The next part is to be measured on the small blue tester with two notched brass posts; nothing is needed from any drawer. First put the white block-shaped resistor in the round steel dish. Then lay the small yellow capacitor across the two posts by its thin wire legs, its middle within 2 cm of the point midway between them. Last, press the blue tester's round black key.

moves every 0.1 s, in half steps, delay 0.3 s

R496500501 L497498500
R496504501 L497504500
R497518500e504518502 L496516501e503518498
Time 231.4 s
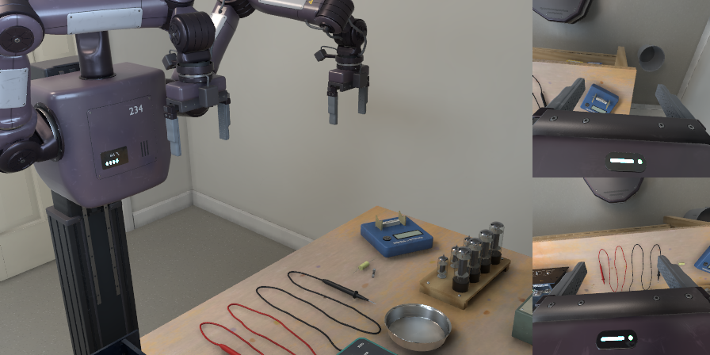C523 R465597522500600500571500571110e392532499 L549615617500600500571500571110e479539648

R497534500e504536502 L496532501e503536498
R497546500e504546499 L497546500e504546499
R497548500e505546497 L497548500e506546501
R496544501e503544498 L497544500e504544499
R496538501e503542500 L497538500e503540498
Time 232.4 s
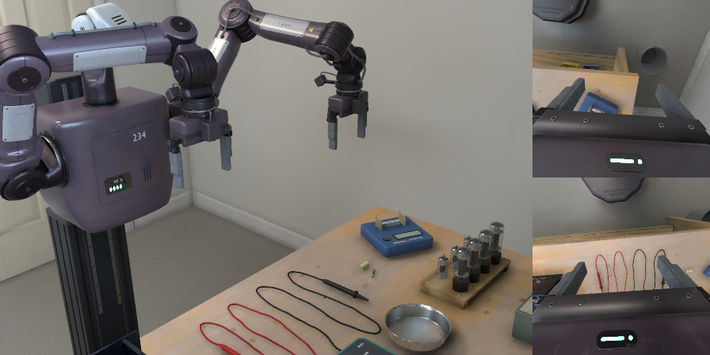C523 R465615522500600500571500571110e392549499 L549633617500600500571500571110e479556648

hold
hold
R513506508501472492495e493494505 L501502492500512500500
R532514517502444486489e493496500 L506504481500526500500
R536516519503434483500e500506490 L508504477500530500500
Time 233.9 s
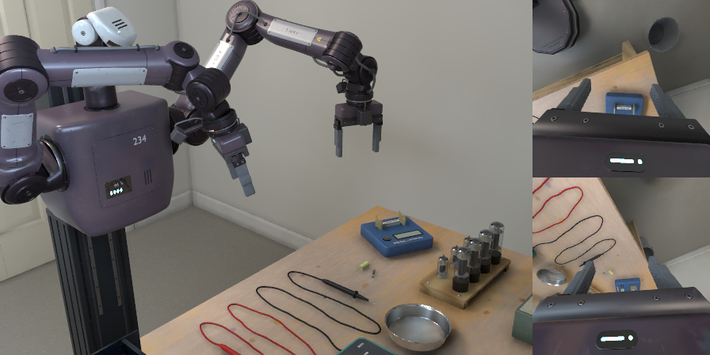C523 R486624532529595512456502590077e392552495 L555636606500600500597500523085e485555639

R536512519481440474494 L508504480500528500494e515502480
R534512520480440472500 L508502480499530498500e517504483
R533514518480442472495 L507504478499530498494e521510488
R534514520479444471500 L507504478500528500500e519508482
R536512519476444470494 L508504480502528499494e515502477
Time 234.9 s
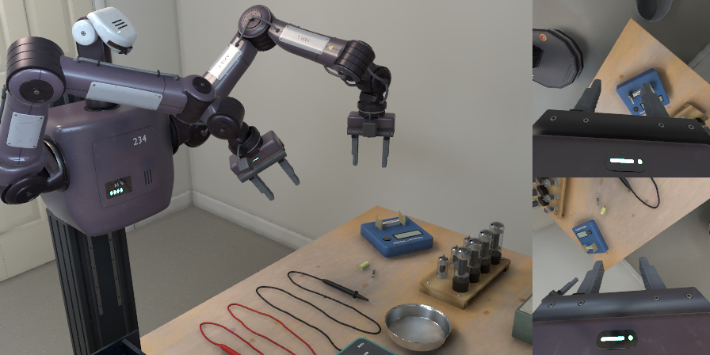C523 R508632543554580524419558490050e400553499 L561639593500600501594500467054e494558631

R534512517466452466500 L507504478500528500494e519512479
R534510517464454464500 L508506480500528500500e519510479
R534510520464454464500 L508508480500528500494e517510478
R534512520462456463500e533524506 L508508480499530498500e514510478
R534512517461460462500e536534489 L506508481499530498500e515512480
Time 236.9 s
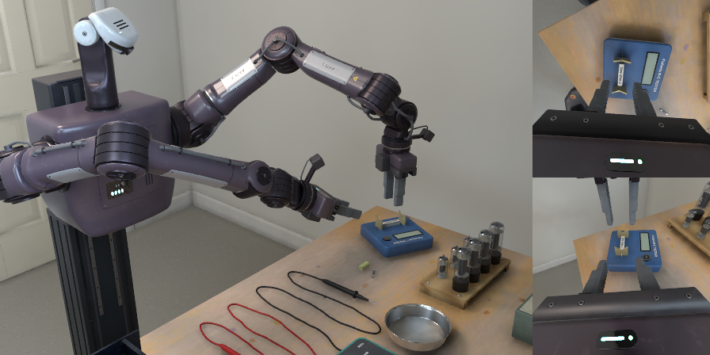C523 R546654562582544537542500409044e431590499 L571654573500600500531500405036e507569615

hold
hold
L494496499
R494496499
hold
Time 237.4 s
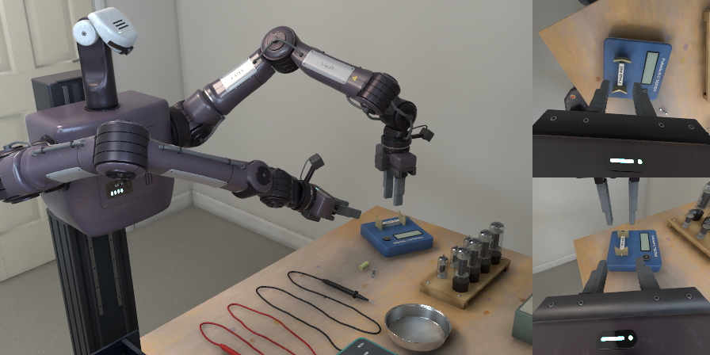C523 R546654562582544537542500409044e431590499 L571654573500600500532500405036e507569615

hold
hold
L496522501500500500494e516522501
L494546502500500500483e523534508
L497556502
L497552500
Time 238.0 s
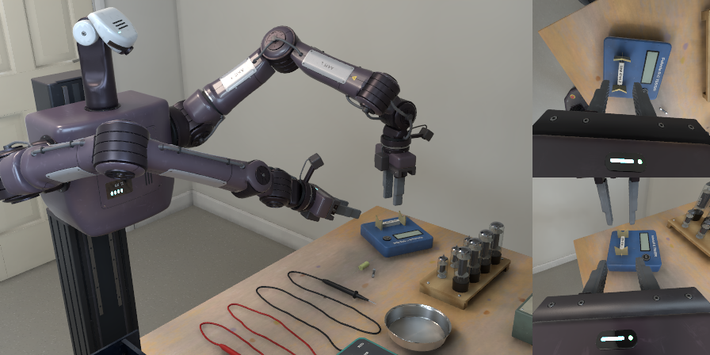C523 R545654562582544537542500409044e430589499 L571654572500600500532500405036e508570616

R497498500 L494542499
L496530501
L496516501
L497506500
hold
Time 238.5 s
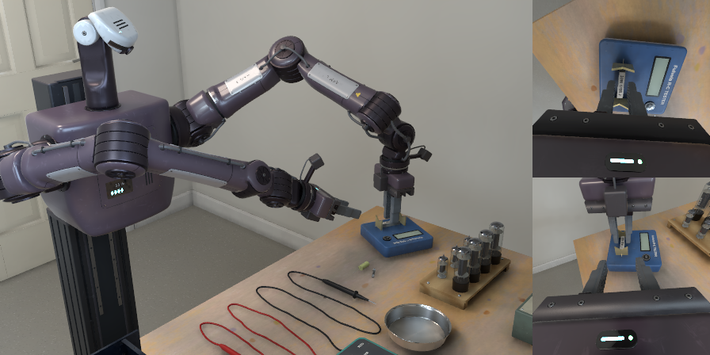C523 R546654562582544537542500409044e430589499 L570669573500600500532500405019e511576617

hold
L497496502500500500481
hold
hold
L497498500
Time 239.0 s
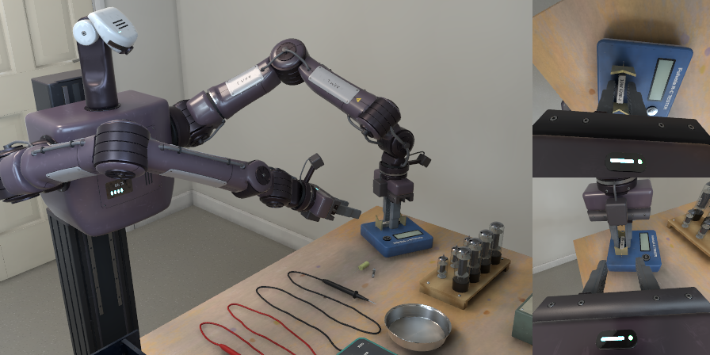C523 R545654562582544537542500409044e430589499 L570670573500600500532500405019e512577617

hold
hold
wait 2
L483498497498488497500
R498500501 L469498495495474496500
R511508509e513528508 L462498495495468496500
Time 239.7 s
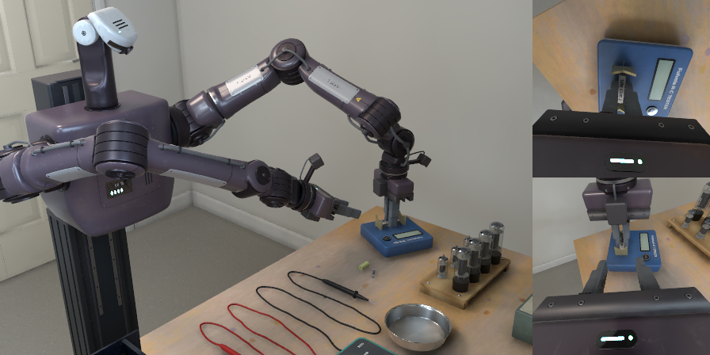C523 R545654562582544537542500409044e430589499 L570670573500600500532500405009e512577617

R526522516e521554512 L464498494495468496500
R532536517e527572517 L467498494493470497500
R533542516e522574521 L470498496493474497500
R524540513e518572519 L482498498497486500500
R513536508e509560513 L492498499500496500500
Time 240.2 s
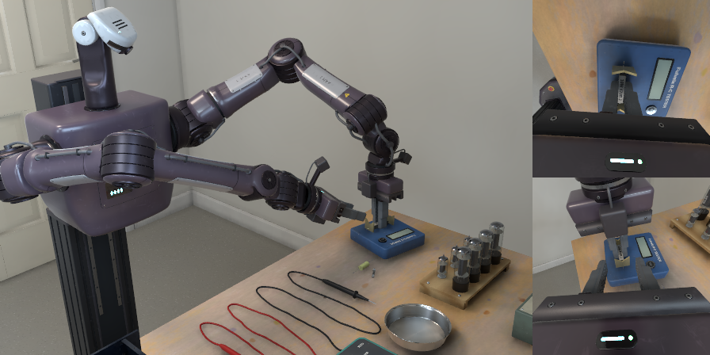C523 R551659565582544537542500409044e434599501 L562670571504600495557494418009e510578628

R504532502e507546510
R498528501e502538506
R497530500e503536508
R494544499e500542507
R492548499e500536507
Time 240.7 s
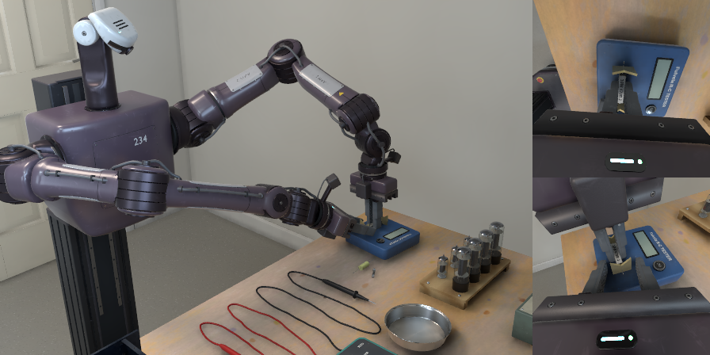C523 R556668567582543537542500409044e436613503 L560670571505600494562493422009e510579631

hold
hold
hold
L497494502489500491500
L498488501478500483500
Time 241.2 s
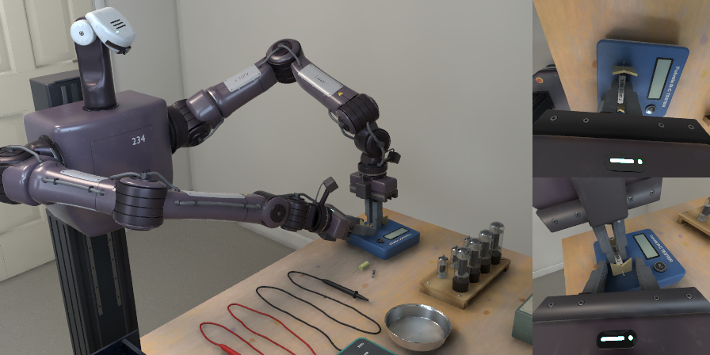C523 R556668567584538538541500409044e436618503 L560670571505600494562492422009e510579630

L497488502493500497500
L497490502516500516500
L498490497528500522500
L499490498531500522500
L499490498530500521500
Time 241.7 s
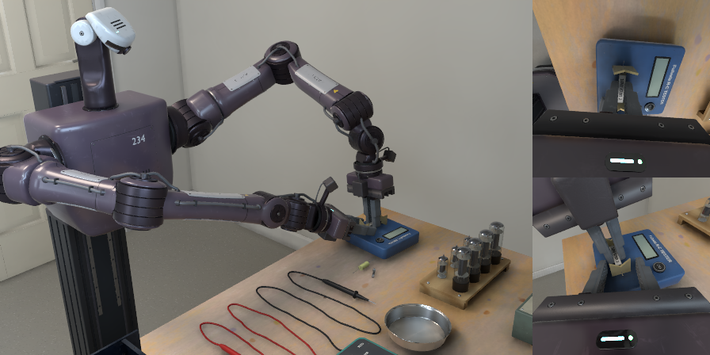C523 R556668568584538538541500409044e436618503 L560670571506600492562490422009e510579632

L499490498526500519500
L499490498504500502500
L500490497483500483500
L500490497471500476500
R490548500 L500490497468500476500
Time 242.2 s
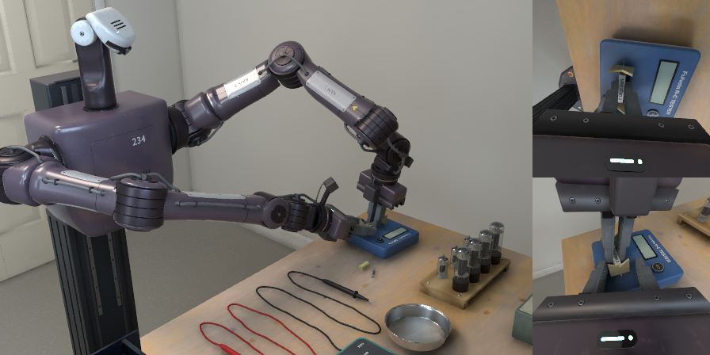C523 R556668567584538538541500409044e436618503 L560670572489599513561517423009e512577610

L500490497469500478500
R492548496 L500490497474500481500
L499490496493500497500
L499490498516500516500
L498490497529500524500
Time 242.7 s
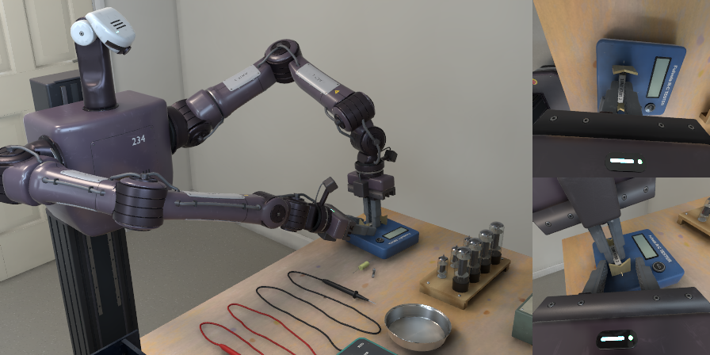C523 R556668567584538538541500409044e436618503 L560670571512598487561482423009e509582638

R491548494 L499490498529500524500
L499490498528500522500
L499490498524500517500
L499490498504500502500
R489548498 L500490497481500484500
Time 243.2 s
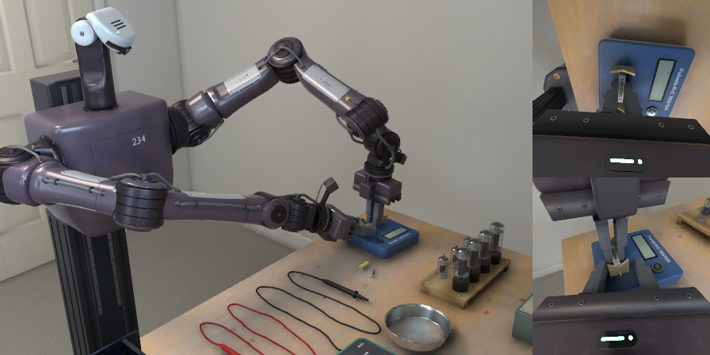C523 R556668567584538538541500409044e436618503 L560670572492599510562513422009e512576613

L500490497470500475500e495508614
R490548500 L500490497470500475500e491522615
L500490497469500478500
L500490497474500481500
L500490497493500497500
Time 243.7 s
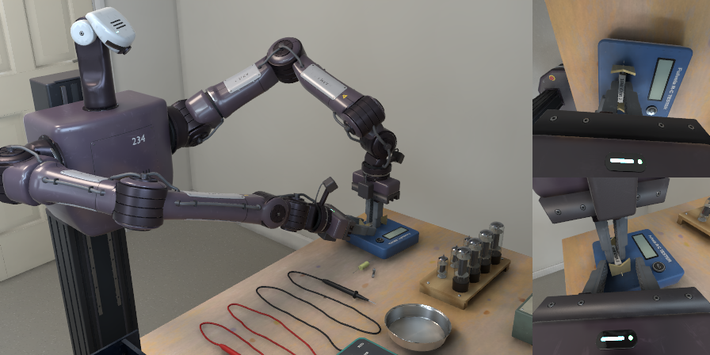C523 R556668567584538538541500409044e436618503 L560670571504600496562495422009e511579629

R492548496 L499490498516500516500
L499490498527500525500
L498488497529500524500
R489548498 L499488498528500522500
L499488498526500519500
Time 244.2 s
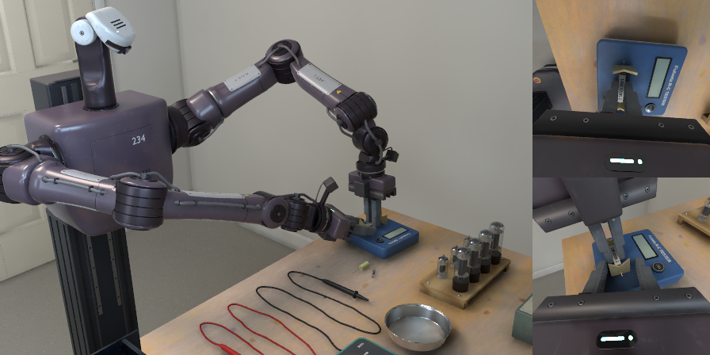C523 R556668567584538538541500409044e436618503 L560670572501600499562498422009e511578626

L500488497506500501500
L500490497483500483500
R490548503 L502490499470500475500
L502490499468500476500
L500488497469500478500
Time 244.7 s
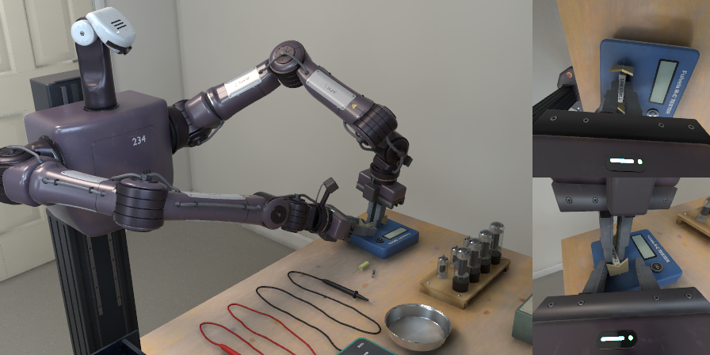C523 R556668567584538538541500409044e436618502 L560670572494599508562510422009e512577616

R491548494 L500488497474500481500
L500488497493500497500
L499488498516500516500
L499488498529500524500
R491548494 L499488498529500524500
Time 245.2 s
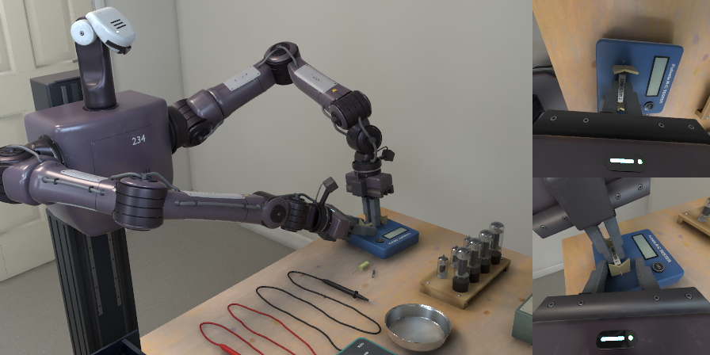C523 R556668567584538538541500409044e436618502 L560669571511599487561484423009e509582637

L499488498528500522500
R490548500 L499488498524500517500
L500488497506500501500
L500488497483500483500
L502488499470500475500
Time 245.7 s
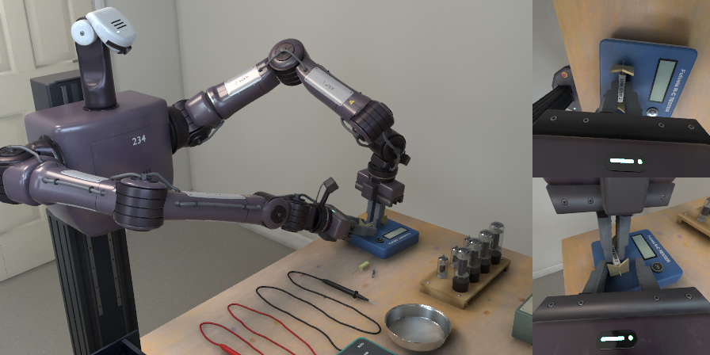C523 R556668567584538538541500409044e436618503 L560669572488598514561518423009e512577608

R490548500 L502488499470500475500
L500488497472500478500e487534605
L500488497470500479500e484548602
R492548496 L500488497469500478500
L500488497472500481500
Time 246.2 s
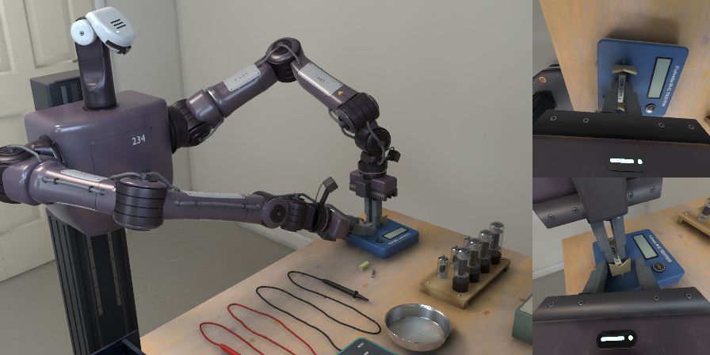C523 R556668567584538538541500409044e436618503 L560669571508599491562488422009e510581635

L500488497493500497500
L499488498516500516500
L499488498529500524500
L499488498529500524500
L499488498528500522500
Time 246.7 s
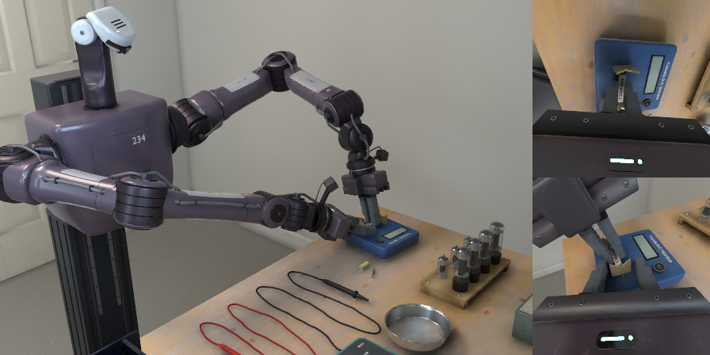C523 R556668567584538538541500409044e436618503 L560669571515597481560476424009e508586644

L499488498530500521500
L499478498531500522500
L499478498526500519500
L500478497506500501500
L499478498483500483500
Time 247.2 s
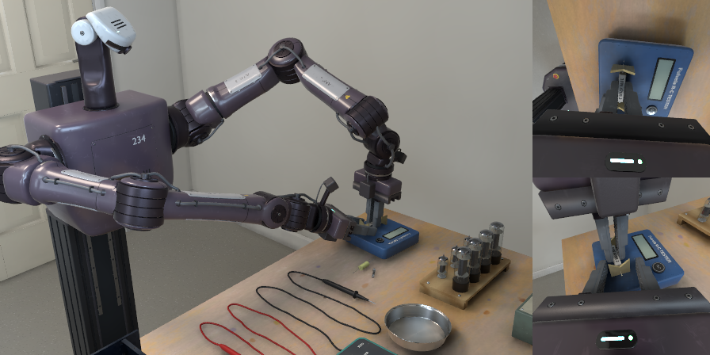C523 R556668567584538538541500409044e436618503 L560669572491599509562513422009e512576614

L498478501471498476500
L498480501469498478500
L499480498469500478500
L499474498471502476500
L499474498470502475500
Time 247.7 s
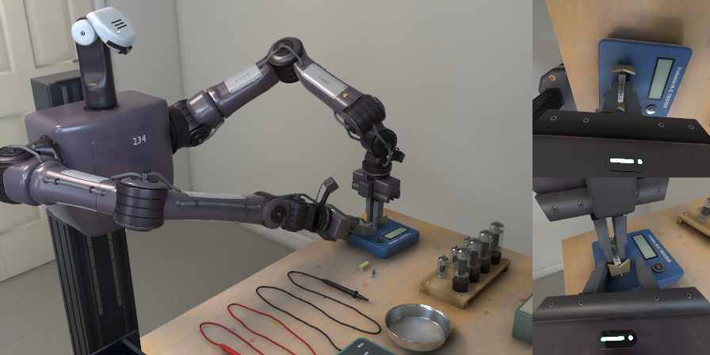C523 R556668567584538538541500409044e436618502 L560669571504600496562495422009e510578629

R488550497 L499476498472500478500
L497472500493500497500
L498472497516502516500
L499472491527502520500
L499474491526500519500
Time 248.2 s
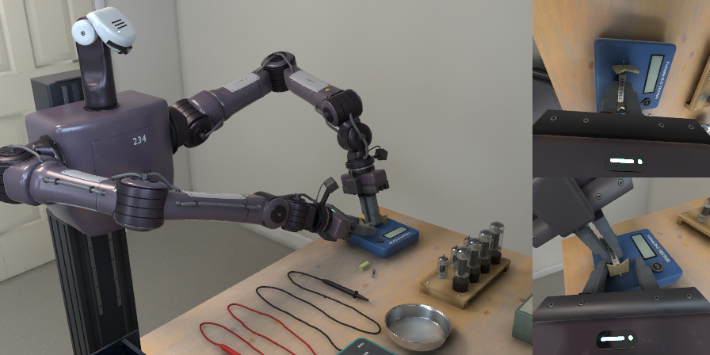C523 R556668567584538538541500409044e436618502 L560669572518596477560470426009e506589649

L500476493513500511500
R490552503
hold
hold
R488556497 L499482496
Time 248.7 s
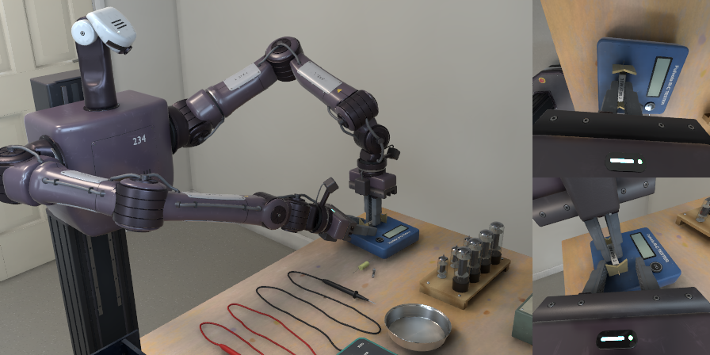C523 R556668567584537538541501409044e436618502 L560668572505600495562493422009e510578631

R488558497 L499506496500500500510
L499508496500500500506
hold
hold
L498508504501498502500
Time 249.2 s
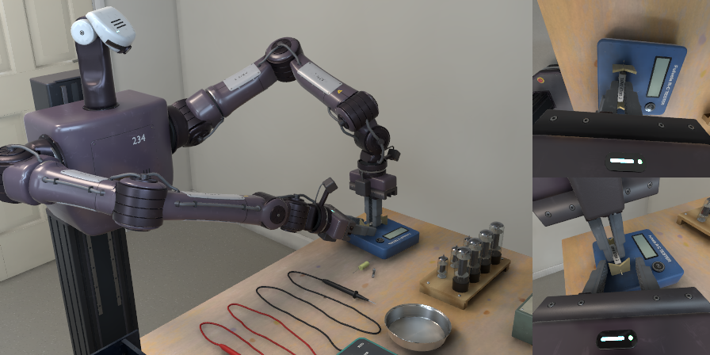C523 R556668567584537538541500409044e436618503 L560669571505600494562492422009e510578630

hold
R494554499 L501512504
hold
hold
hold
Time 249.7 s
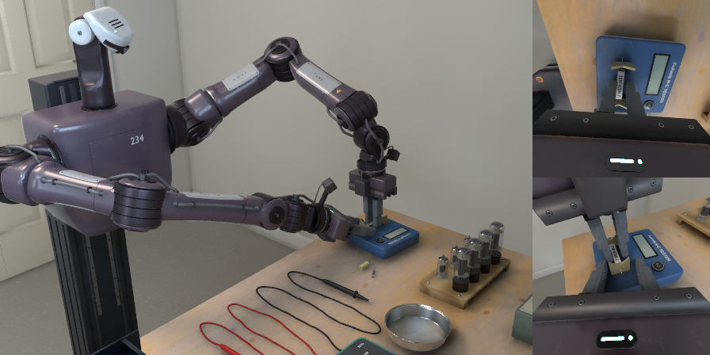C523 R556668567585537538541500409044e436618503 L559669571505600494562492422015e510578630

L501502502
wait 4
L506504501
hold
hold
hold
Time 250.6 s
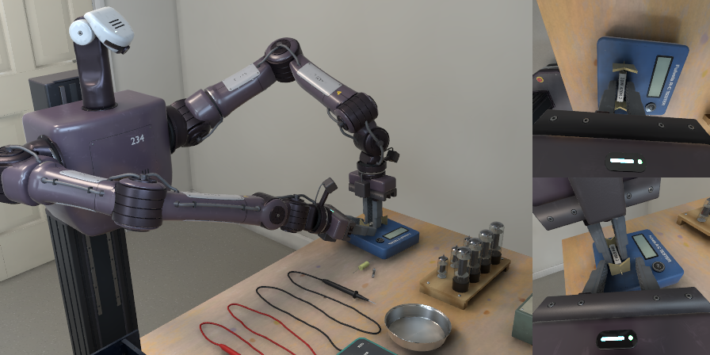C523 R556668567585537538541500409044e436618503 L559670571505600494562492422015e510579630

L501500502
L500500503500502500485
hold
hold
L503502500
hold
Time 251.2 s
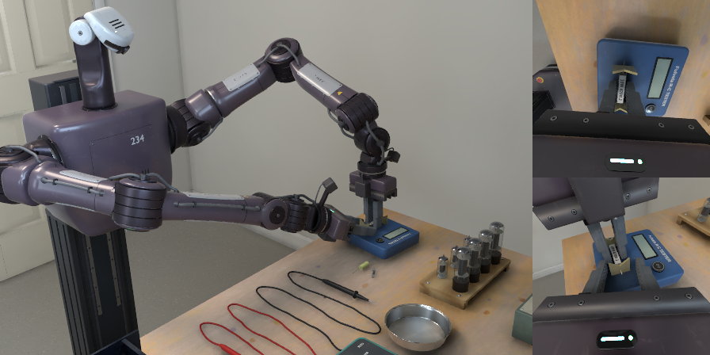C523 R556668567585537538541500409044e436618503 L560670571505600494561492421015e510579630

hold
L501502502502500503500
L501496504513500511500
L501492504524500520500
L501490504532500524500
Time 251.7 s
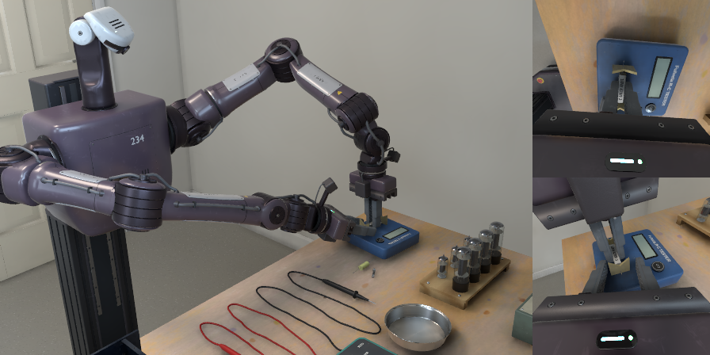C523 R556668567585537538541500409044e436618503 L560670571505600495561493421009e510578629

L500490503527500520500
L501490502506500501500
L502490503483500483500
L502490503471500476500e494510612
L504490502471500476500
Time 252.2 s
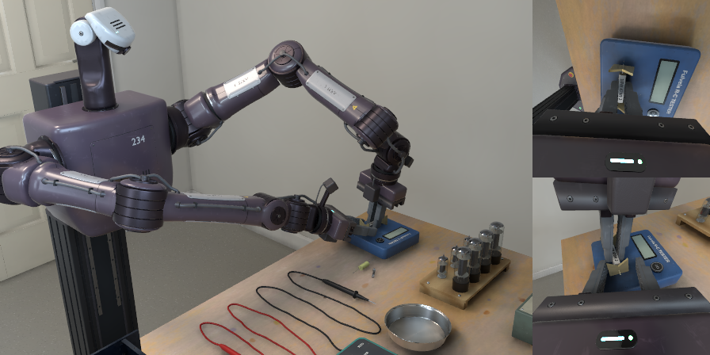C523 R556668567585537538541500409044e436618503 L560670572489599513561517422009e512576610

L503490500471500476500
L503490500474500481500
L503490500496500498500
L501490502519500516500
L501490502529500524500
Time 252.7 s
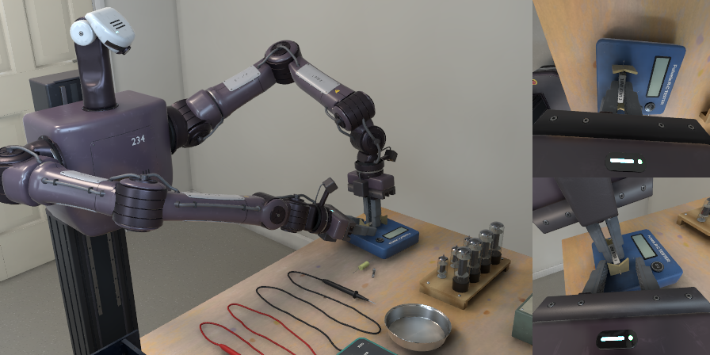C523 R556668567585537538541500409044e436618503 L560670571512598486561482423009e509583639

L501490502531502522500
L501490502530502521500
L501490502526500519500
L503490500506500501500
L503490500483500483500
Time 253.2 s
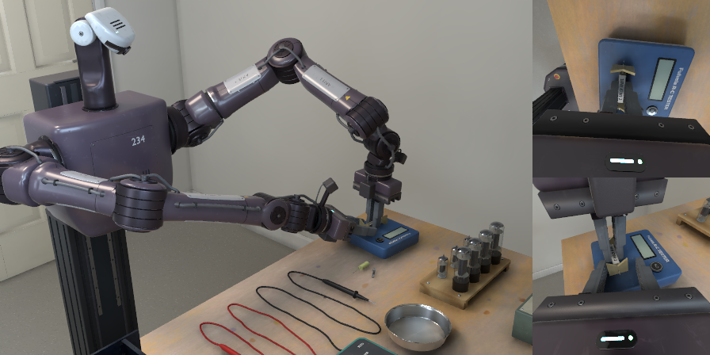C523 R556668567585537538541500409044e436618503 L560670572492599509561512422009e512577614

L503490500471500474500
R491554501 L503490500471500476500
L503490500472502478500
L504490499471502476500
R491554494 L504490499469500478500
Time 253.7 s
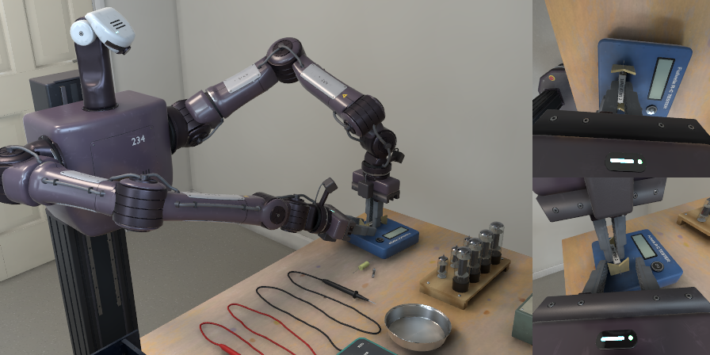C523 R556668567585537538541500409044e436618503 L560669572504600496562494422009e510579629

L504490499473500480500
L502490499495500496500
L503490500518500514500
L503490500528502522500
L501490502531502522500
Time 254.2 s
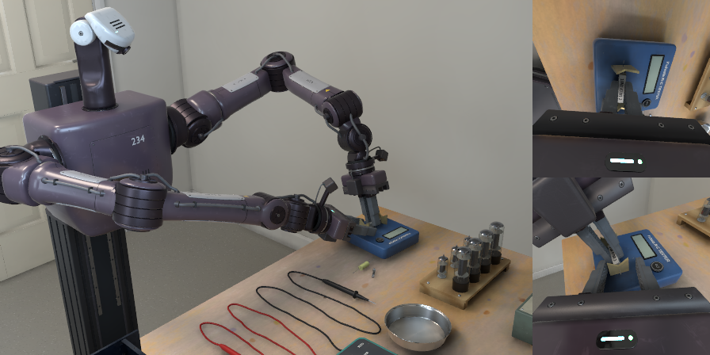C523 R556668567584537538541500409044e436618503 L560669571519595476559469425009e507589648

L501490502530500521500
L501490502530500521500
L501490502531500522500
L500490500527500517500
L502490499507500500500
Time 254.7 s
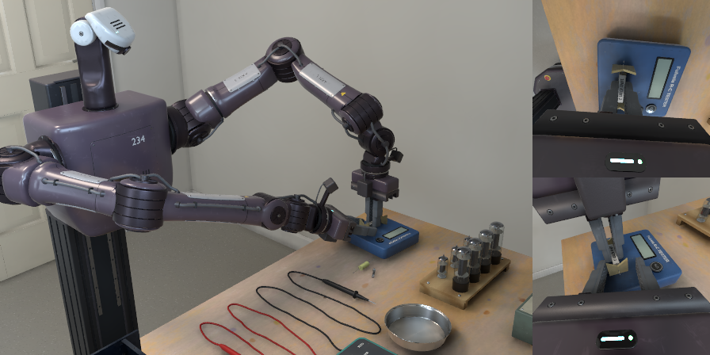C523 R556668567585537538541500409044e436618503 L560669572496600503562505421009e511577621

L503490500483502483500
R488554501 L503490500473502475500e494508612
L503490500471500476500
L503490500471500476500
L502490499471500476500
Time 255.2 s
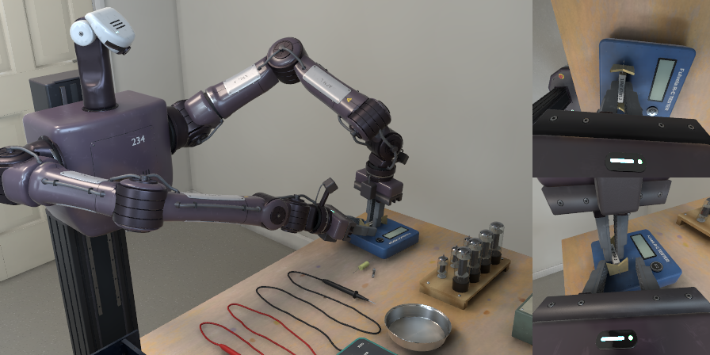C523 R556668567585537538541500409044e436618503 L560669572499600501562502421009e511577623

L503490498469500478500
L503490498474502481500
L502490499495502496500
L503490500516500516500
L500490500529500524500
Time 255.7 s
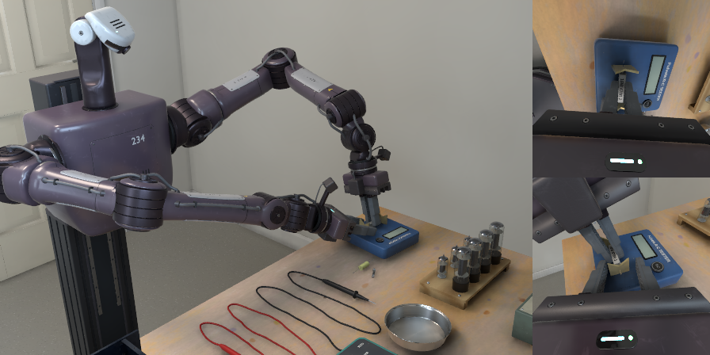C523 R556668567584537538541500409044e436618503 L560669572520595475559468425009e506590650

R491554494 L500490500531502522500
L500490500530502521500
L501488502530500521500
L501488502530500521500
L500488500527500517500
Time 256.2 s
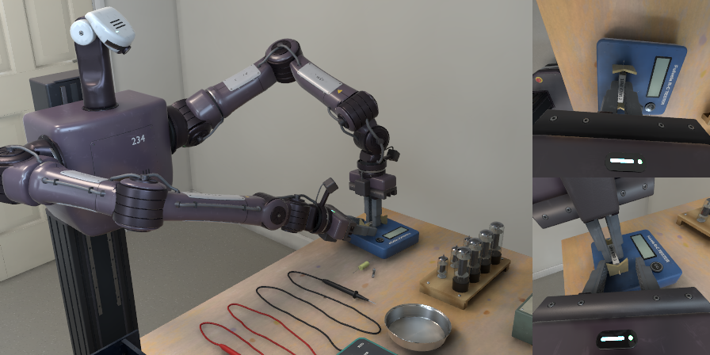C523 R556668567585537538541500409044e436618503 L560669572501600498562498421009e511578627

L502488499506500501500
L502488499483500483500
L503488500471500474500
R490554500 L503488500470500475500
L502488499471502476500
